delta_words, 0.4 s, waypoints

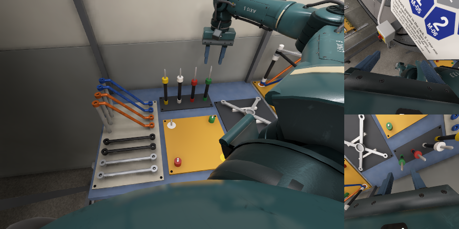R 169 343 608, 0 100 -1, -100 0 10, 46. L -292 35 -236, -35 84 41, 68 -8 73, 110. Base. Head -42 48. Camera 560, 0 74 67, 100 0 0

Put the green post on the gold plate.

R left 2 down 92 near 2 tipaway 1 L right 0 B500500500 E501500
